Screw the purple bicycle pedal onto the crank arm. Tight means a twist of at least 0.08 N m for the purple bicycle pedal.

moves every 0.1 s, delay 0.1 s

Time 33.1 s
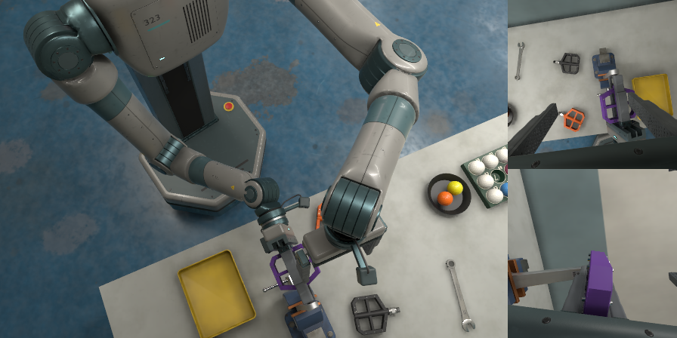C572 R531735251539500408474404489018e439772352 L541708269509598480408500461127e566669357

hold
hold
R500498503493500516510
R500498504486500532508e488498475
R500499503478500548500e481496461
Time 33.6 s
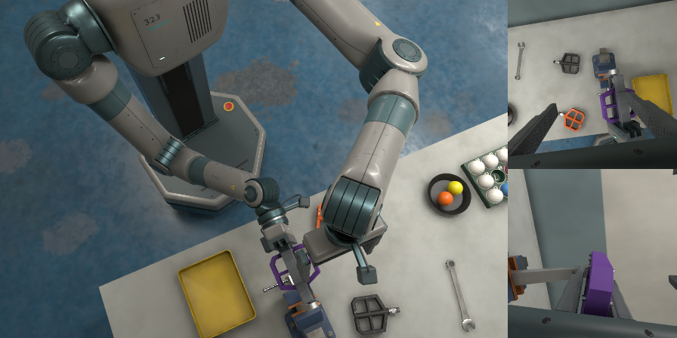C572 R532735252539500408489401495026e437772349 L541708269509598480408500461127e566669357

R500500501475500557500
R500500500473500563500e479489450
R499499500472500565500
R499499500472500565500e482482449
R499499500472500565500
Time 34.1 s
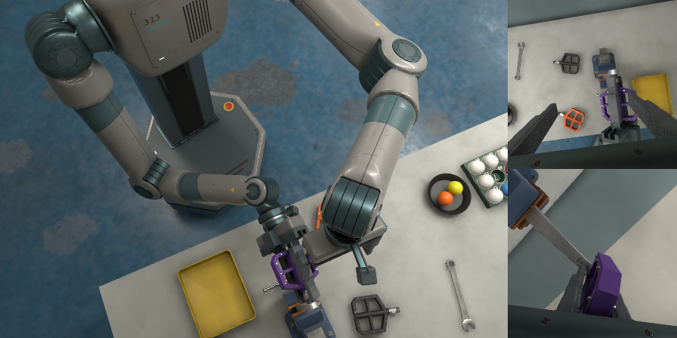C572 R532735252539500408570435530026e428768330 L541708269509598480408500461127e566669357

R500499500472500565500e488478452
R500499500472500565500
R499499500472500565500e492474456
R499499501472500565500
R499499501471500566500e496470459
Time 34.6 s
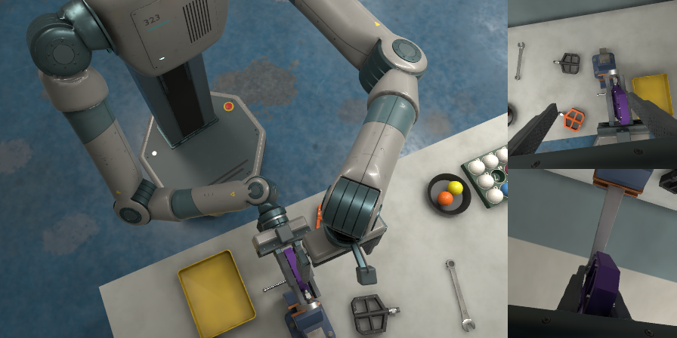C572 R532735251539500408587533537026e423758311 L541708269509598480408500461127e566669357

R500499501471500566500
R500499500471500565500e500466463
R500499500472501565500
R499499500472501565500e504464467
R499499501472501565500
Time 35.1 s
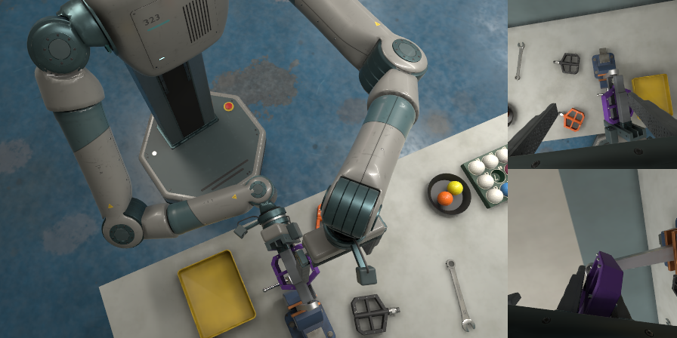C572 R532735251539499408516599506026e423744296 L541708269509598480408500461127e566669357

R500499501472500565500e507462470
R500499501472500565500
R500498500472500565500
R500499501472501565500e513460477
R500499501472501565500
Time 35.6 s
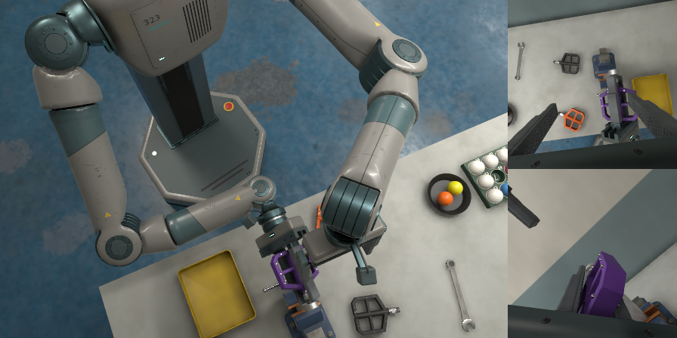C572 R532735251540499408429564469026e426728284 L541708269509598480408500461127e566669357

R500499500472501566500
R500498500472500566500e517456483
R500498501472500565500
R499498501472500565500
R499499501474501562500e522457492
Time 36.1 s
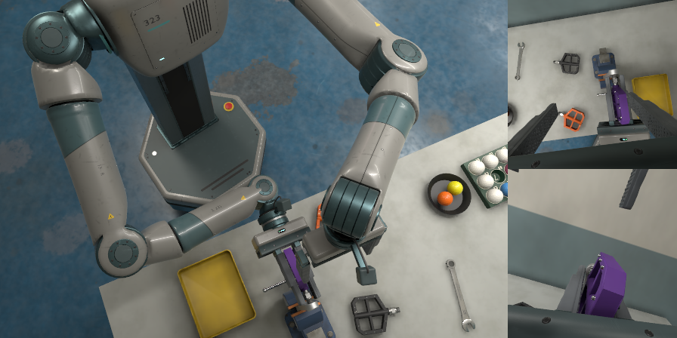C572 R532735251540499408414464463026e433710277 L541708269509598480408500461127e566669357

R500499501481501544500
hold
R500500501497500508500
hold
R499498501
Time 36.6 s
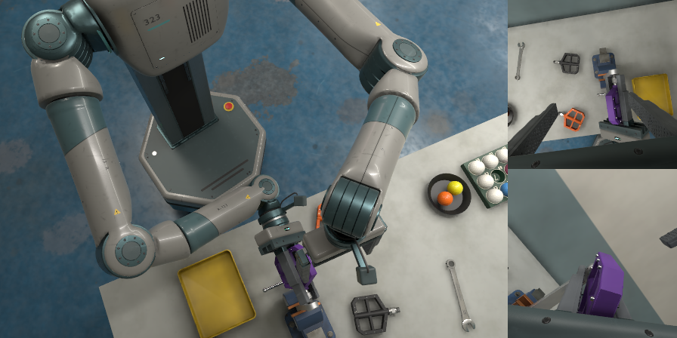C572 R532735251539499408436428473026e437702276 L541708269509598480408500461127e566669357

hold
R500498501504500491474
R500499501510500477500
R500499501517500461500
R500499501523500448500
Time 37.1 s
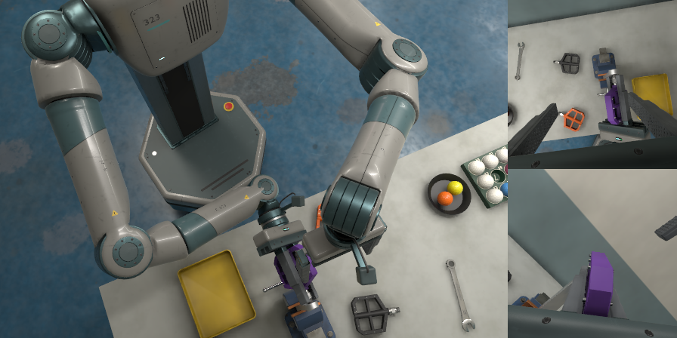C572 R532735251539500408422447466018e434706276 L541708269509598480408500461127e566669357

R500499501526500440500e483541511
R500499501528500436500
R500499501528500435500
R500499501528500435500e487542519
R500499501528500435500
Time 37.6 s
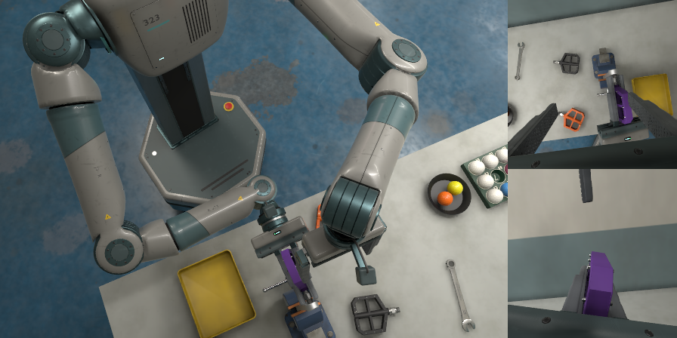C572 R532735251540500408417544464018e427725282 L541708269509598480408500461127e566669357

R500499501528500435500e491539523
R501499501528500435500
R501499501528500435500e495537526
R501499502528500435500
R501499502528500435500e499534530
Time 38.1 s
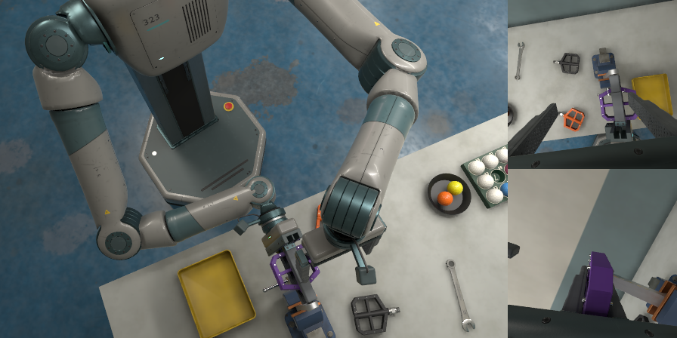C572 R531735251540500408494600497018e423741293 L541708269509598480408500461127e566669357

R501499502529500435500
R501499502529500435500e502532533
R501498502529500435500
R501498501529500435500e506529536
R501498502528500435500
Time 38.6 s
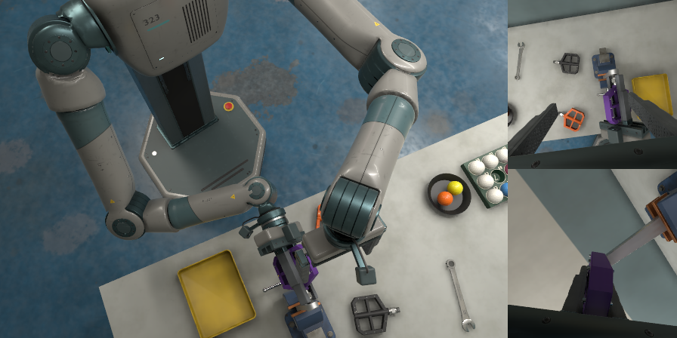C572 R532735251540500408577555533018e423755307 L541708269509598480408500461127e566669357

R501498502528500435500e509525539
R501498502529500435500
R501498501529500435500e513521541
R500498501529500435500
R500498501528500435500e517517543
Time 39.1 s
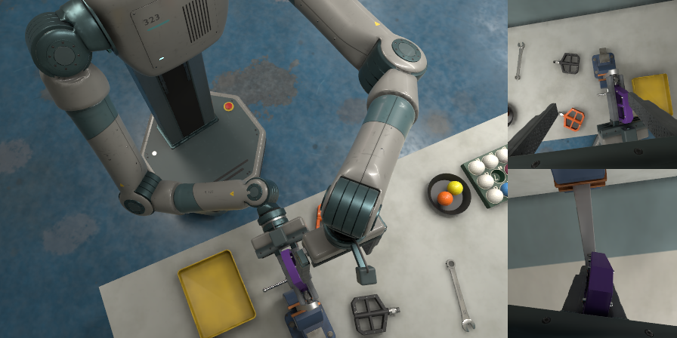C572 R532735251540500408582454535018e427766325 L541708269509598480408500461127e566669357

R500498501528500435500
R500498501529500435500e521512545
R500498501529500435500 L500499501
R500498501528500435500e526506547
R500499501523500446500
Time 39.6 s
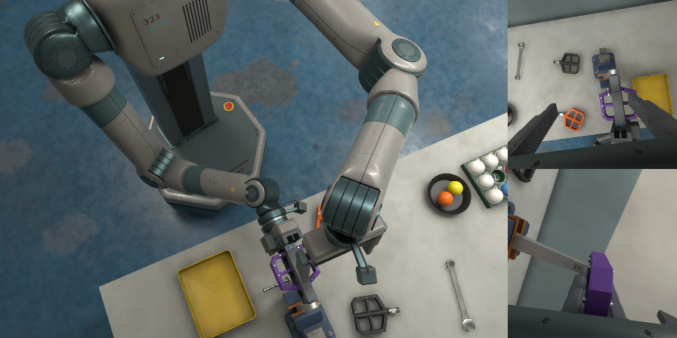C572 R532735251539500408504400502018e436772346 L541708269509598480408500461127e566669357

R500499501514500467500
R500499501506500485500
hold
hold
hold
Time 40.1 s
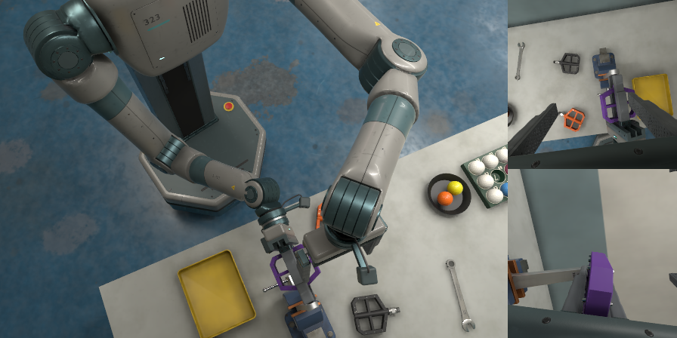C572 R532735251539500408474404489018e439772353 L542708269509598480408500461127e566669357

R500499501493500515510e493499485
R500499501486500531508
R499499501479500548500e481495460 L499499501
R498499500475500557500
R498499500473500562500e479489450
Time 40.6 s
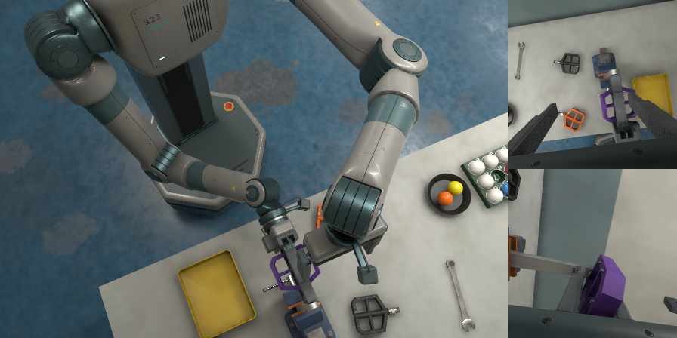C572 R532735251539500408521403509026e434771342 L542708269509598480408500461127e566669357

R499499501472500563500e481486449
R499499501472500564500
R499499501472500564500e486481452
R499499501472500564500
R500499500472500564500e490476455
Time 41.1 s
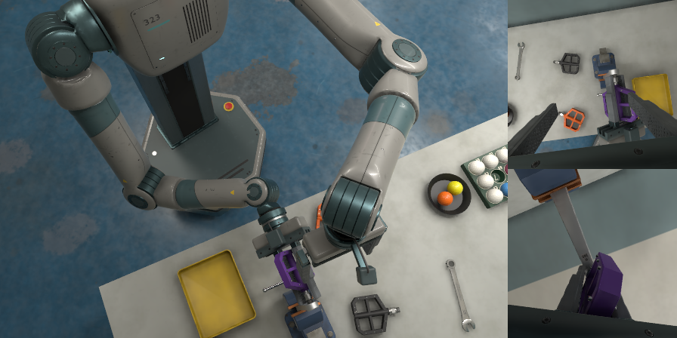C572 R532735251540499408590479539026e426765322 L541708269509598480408500461127e566669357

R500499500472501564500
R499499500472501565500e495472458
R499499501472501565500
R499499501472500565500e497469461
R500499501473500564500
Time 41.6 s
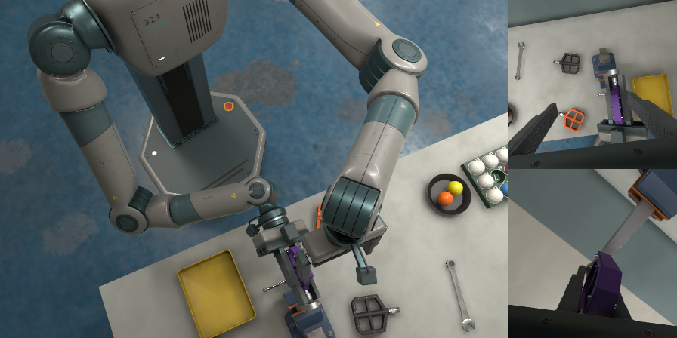C572 R532735251539499408568567529026e423753305 L541708269509598480408500461127e566669357

R500499501473500564500e501466465
R500499501472500564500
R499499501472500564500e505464469
R499499500472501564500
R499499501472501564500e509462473
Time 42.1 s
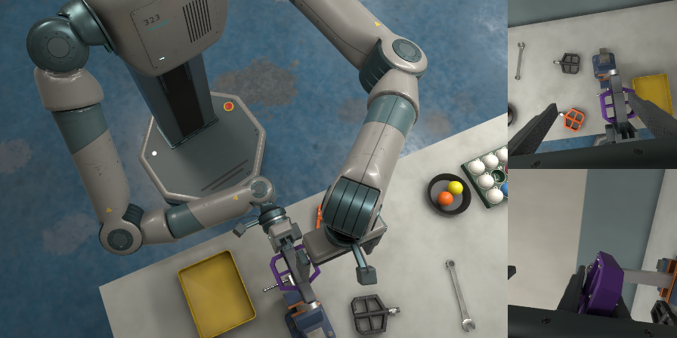C572 R532735251540499408482598492026e423739291 L541708269509598480408500461127e566669357

R500499501472501564500
R500498501472500565500
R500498501473500565500e513459478
R499498501473500564500
R499498501472500564500
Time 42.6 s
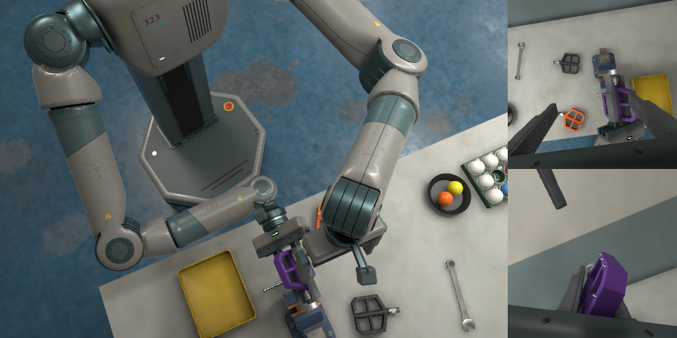C572 R532735251540500408413532462026e428722281 L541708269509598480408500461127e566669357

R500499501472501564500e519458486
R500499501472501564500
R500499501474501561500
R500499501482500544500
hold
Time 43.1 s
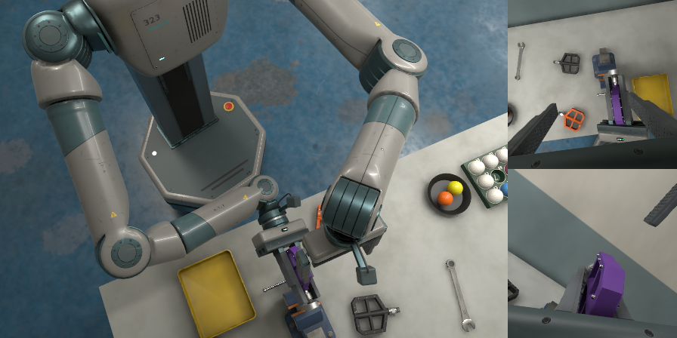C572 R532735251540499408426440469026e435705276 L541708269509598480408500461127e566669357

R499499501497500508500
hold
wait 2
R500499501
R500499501501500497474
R500499501507500485500e498508502
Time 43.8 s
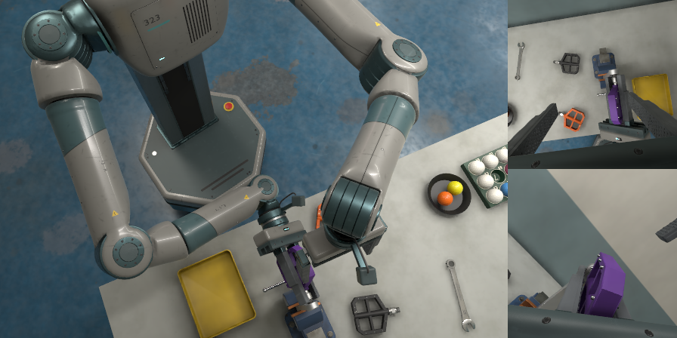C572 R532735251540500408430435470026e435704276 L541708269509598480408500461127e566669357

R500499501513500470500
R500500501520500454500
R500500501525500444500
R500500501527500438500e483543514
R500500501528500436500
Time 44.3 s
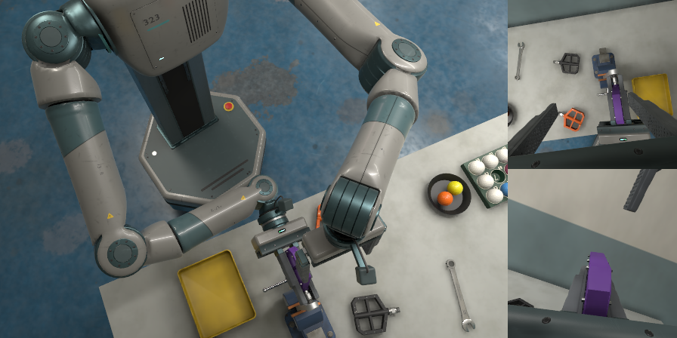C572 R532735251540500408408499460018e430716279 L541708269509598480408500461127e566669357

R500500501528500435500
R500500502528500435500e489541521
R500500502528500435500
R501499502528500435500
R501499502528500435500e495538526
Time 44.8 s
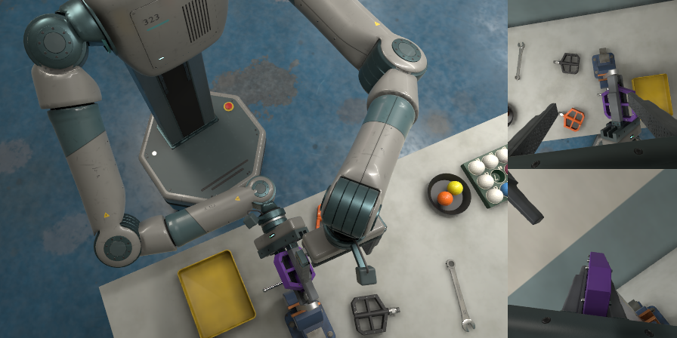C572 R531735251540500408453586479018e424734288 L541708269509598480408500461127e566669357

R501499502528500435500
R501499502528500435500
R501499502528500435500e500534532
R501499502528500435500
R501498502528500435500e504530534
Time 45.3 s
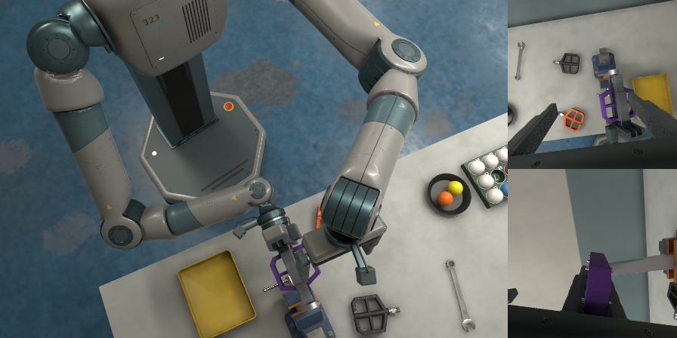C572 R531735251540500408544588519018e422749300 L541708269509598480408500461127e566669357

R501498502528500435500
R501498502528500435500e507528537
R501498502529500435500
R501498502528500435500e511525540
R501497502528500435500
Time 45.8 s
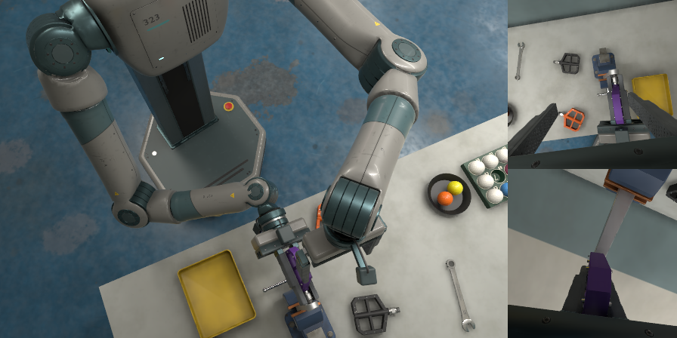C572 R532736251540500408592503540018e424761316 L541708269509598480408500461127e566669357

R500497502528500435500e514521542
R500497502528500435500
R500497502528500435500e518516545
R500498501528500435500
R500498501528500435500e522510547
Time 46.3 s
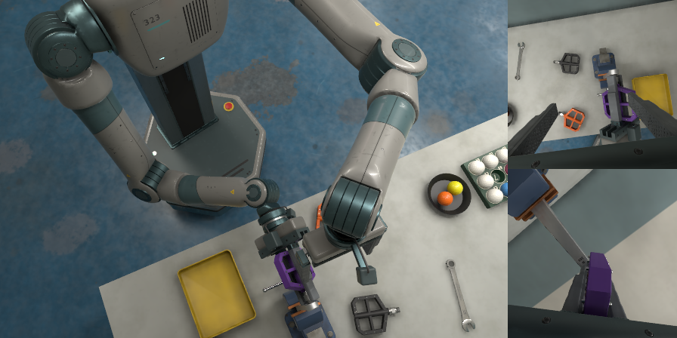C572 R532735251539500408548415521018e431770335 L541708269509598480408500461127e566669357

R499498501528500436500
R499498501527500439500e525504545
R499499501519500457500
R499499501510500477500
hold
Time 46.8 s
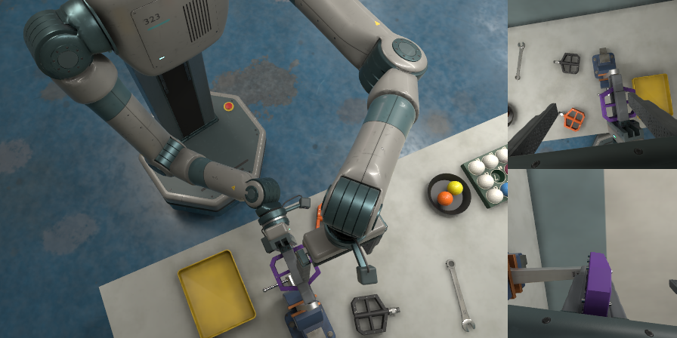C572 R532735251539500408476403490018e439772352 L542708269509598480408500461127e566669357

hold
hold
hold
R499499501493500515510
R499499501486500532508e487498473
R499498501478500549500
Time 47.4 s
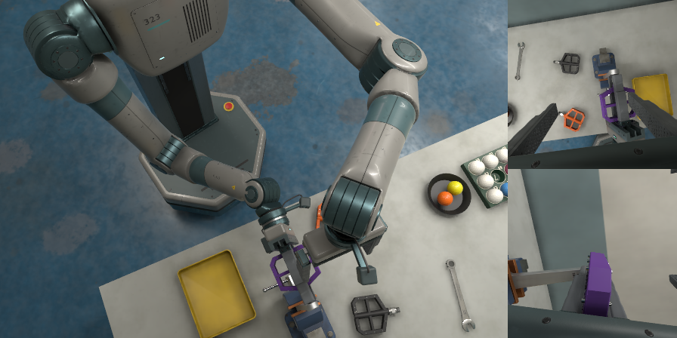C572 R532735251539500408483402493028e437772349 L542708269509598480408500461127e566669357

R499498500474500558500e478492451
R499499501472500564500
R499499501472500566500e480485447
R499499501471500566500
R499499500471500566500e485480450
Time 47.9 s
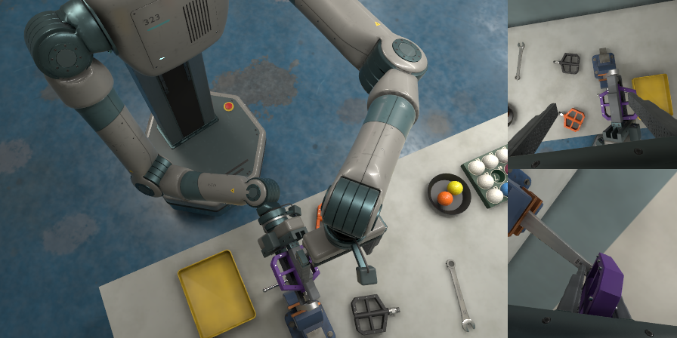C572 R532735251539500408564429528026e428767329 L541708269509598480408500461127e566669357

R500500500471500566500
R500499500471501567500e491475453
R500499501471501567500
R499498501471500567500e494470457
R499499501472500567500
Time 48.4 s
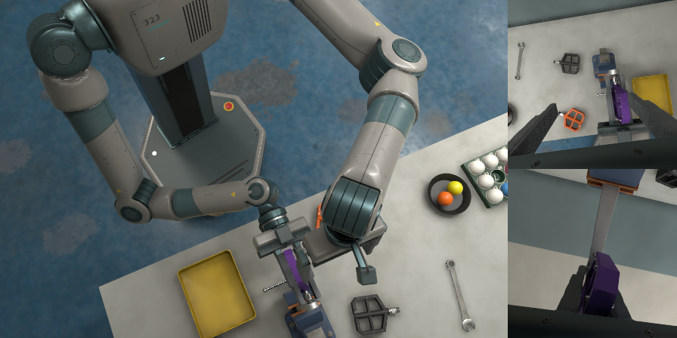C572 R532735251539499408588528537026e423758310 L541708269509598480408500461127e566669357

R499498500472500566500e498467461
R500499501471500566500
R500499501471500567500e503465465
R500500501471501567500
R499499500471501567500e506462468
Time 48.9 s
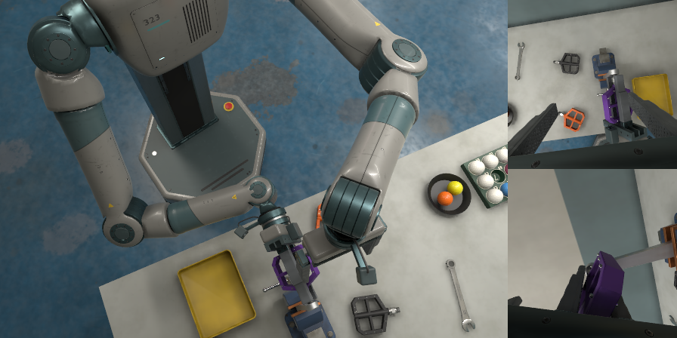C572 R532735251540500408519598508026e423744295 L541708269509598480408500461127e566669357

R499499501471500566500
R499498501471500566500e509459472
R499499501471500566500
R500498501471501567500
R500499500471501567500e516457480
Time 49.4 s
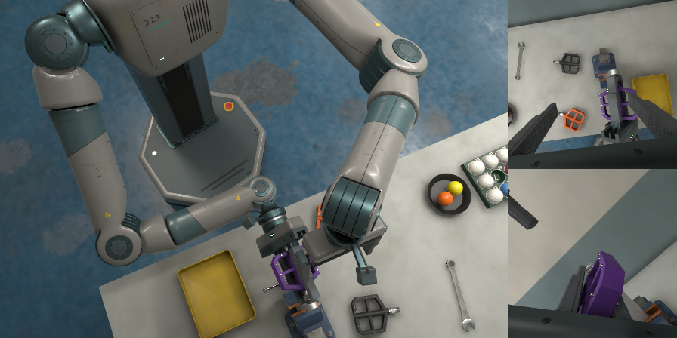C572 R532735251540499408430565469026e426727283 L541708269509598480408500461127e566669357

R500498501471501567500
R500498501472501567500
R499499501472501566500e520456487
R500499501472500566500
R499499501473500563500
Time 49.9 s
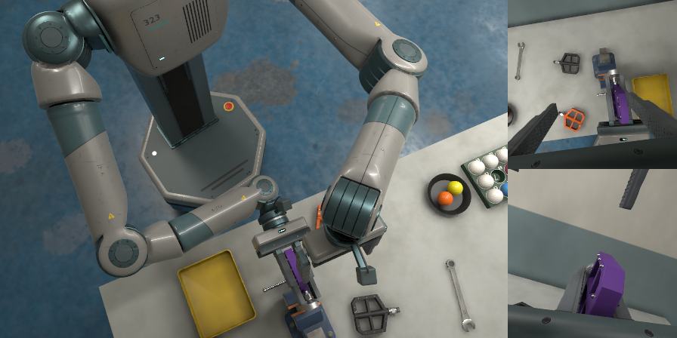C572 R532735251539499408414463464026e434708277 L541708269509598480408500461127e566669357

R499498501481500545500
R499498501490501524500
R500499501
hold
hold
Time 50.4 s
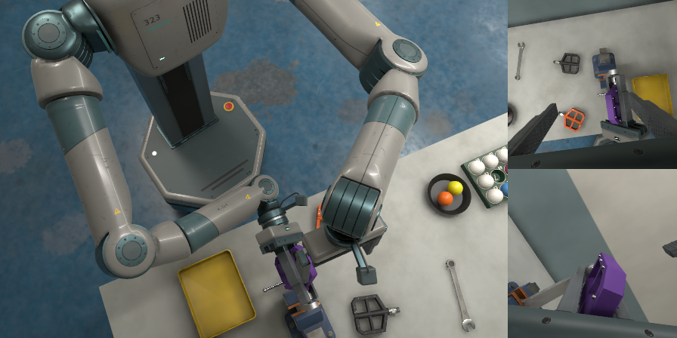C572 R532735251539499408444421476026e438700276 L541708269509598480408500461127e566669357

hold
R500499501507500484474
R500499501514500468500e490521503
R499500501521500451500
R499500501525500441500
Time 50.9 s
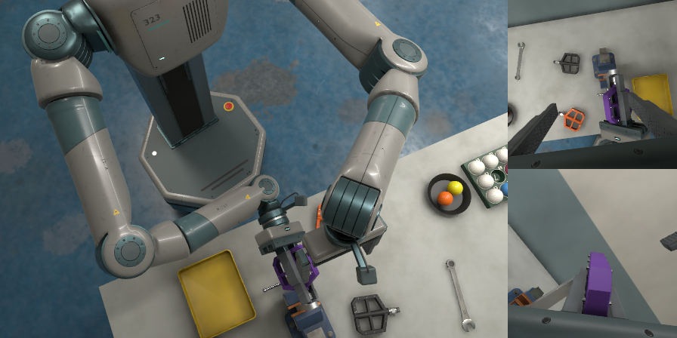C572 R532735251539500408428437469018e435706276 L541708269509598480408500461127e566669357

R500500501528500436500
R500500502529500433500e482545515
R500500502529500433500
R500500502529500433500
R500500502529500433500e489543522
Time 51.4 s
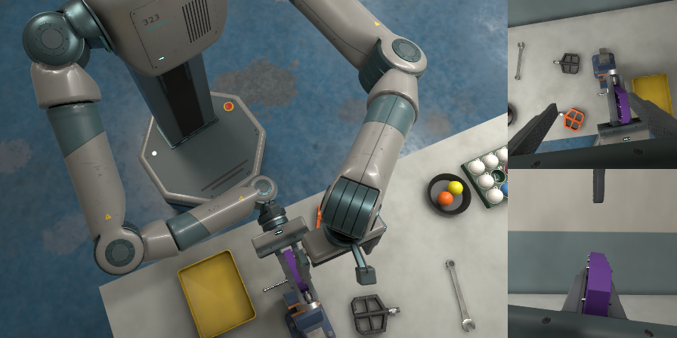C572 R532735251540500408414534463018e426724282 L541708269509598480408500461127e566669357

R501500502529500433500
R501500502529500433500e493540526
R501499502529500433500
R501499502529500432500e497538530
R501499502529500432500
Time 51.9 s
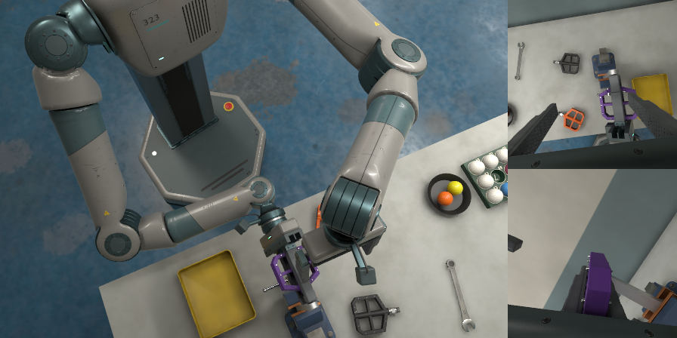C572 R531735251540500408487599494018e422742293 L541708269509598480408500461127e566669357

R501499502529500433500e501535533
R501498502529500433500
R501498502530500433500e505531537
R501498502530500432500
R501497502529500432500e508527540
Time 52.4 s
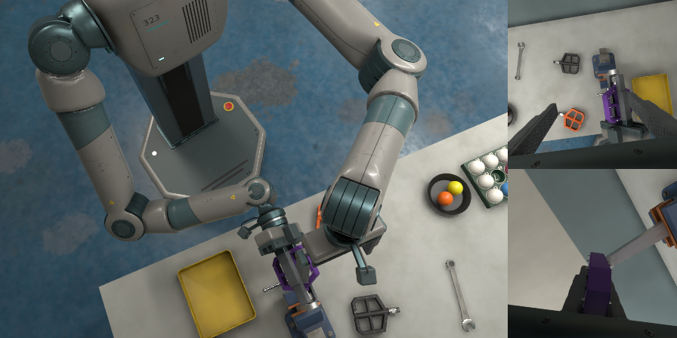C572 R531736251540500408574560532018e423756308 L541708269509598480408500461127e566669357

R501497502529500433500
R501497502529500433500e512523541
R501497502529500433500
R500497502530500433500e517520545
R500497502530500433500e519517547
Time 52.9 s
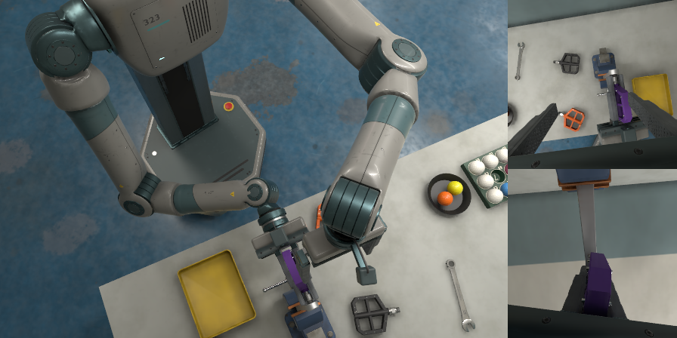C572 R532736251540500408583457536018e427767327 L541708269509598480408500461127e566669357

R500497502529500433500
R499497502529500433500e523511549
R499498501529500433500
R499498501528500436500e525505546
R499499501520500455500
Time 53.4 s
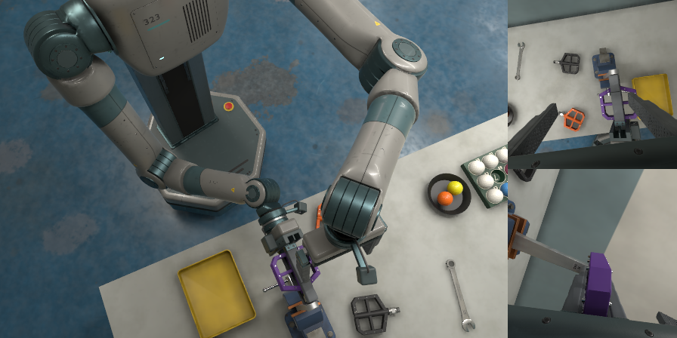C572 R532735251540500408505400502018e437772348 L541708269509598480408500461127e566669357

R499499501510500476500
hold
hold
hold
hold
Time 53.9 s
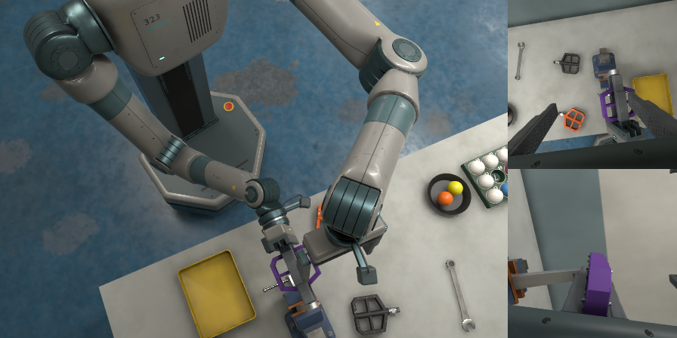C572 R532735251540500408475404489018e439772352 L541708269509598480408500461127e566669357

R499499501493500515510
R499499501486500531508e487498474
R499499501479500547500
R498498500475500557500e479493453
R499499501473500562500e479489449
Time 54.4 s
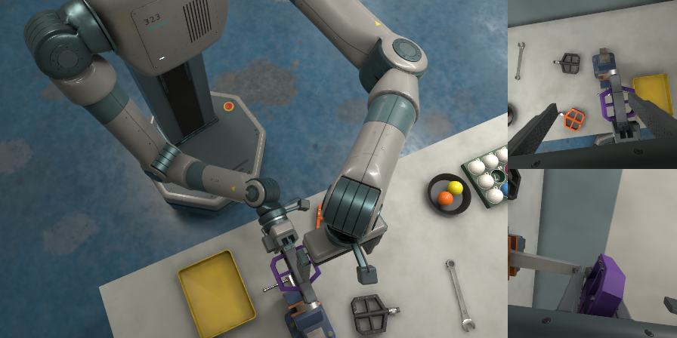C572 R532735251539500408521403509026e434771342 L542708269509598480408500461127e566669357

R499499501472500564500
R499499501472500565500e483483450
R499499500472500565500
R499499500472500565500e488478453
R499499500472500565500
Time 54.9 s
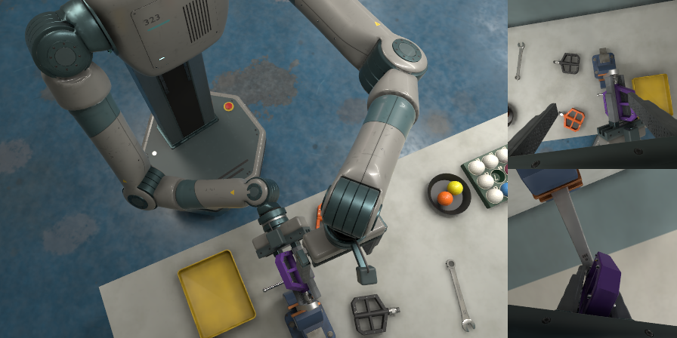C572 R532735251539500408588471538026e426764322 L541708269509598480408500461127e566669357

R499499501472500565500e492474456
R500499501472500565500
R500499501472500565500e496470459
R500499501472500565500
R499499501471500565500e499467463
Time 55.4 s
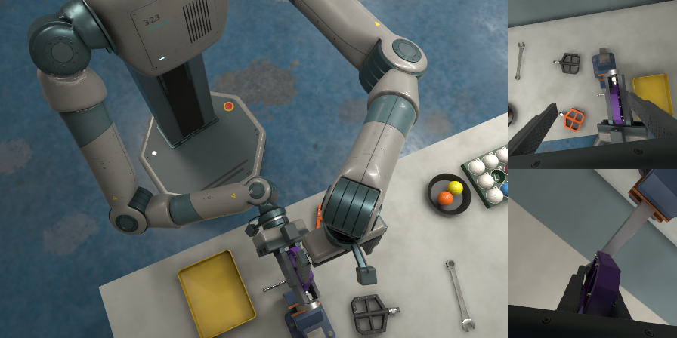C572 R532735251539500408567569529026e423753304 L541708269509598480408500461127e566669357

R499499501472500564500
R499499500472500564500e503465467
R500499501472500565500
R500498501472500565500e508462471
R500498501472501565500
